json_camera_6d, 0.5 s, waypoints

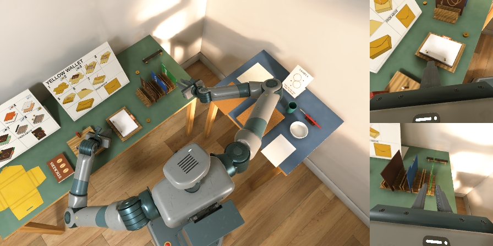R -30 -243 1741, -54 -37 76, 77 -58 27, 26. L -429 48 1646, 14 -28 95, 96 26 -7, 0. Base. Camera 1628, 3 -39 -92
{"right": {"position": [-0.030, -0.243, 1.741], "rotation": [-0.343, -0.724, -0.598, 0.767, -0.584, 0.267], "gripper": 0.026}, "left": {"position": [-0.429, 0.048, 1.646], "rotation": [0.224, -0.926, -0.305, 0.964, 0.257, -0.072], "gripper": 0.000}, "base": [0.000, 0.000, 0.000]}

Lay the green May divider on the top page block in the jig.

{"right": {"position": [-0.061, -0.261, 1.785], "rotation": [-0.340, -0.729, -0.594, 0.770, -0.578, 0.268], "gripper": 0.026}, "left": {"position": [-0.430, 0.048, 1.646], "rotation": [0.224, -0.926, -0.305, 0.964, 0.257, -0.072], "gripper": 0.000}, "base": [0.000, 0.000, 0.000]}
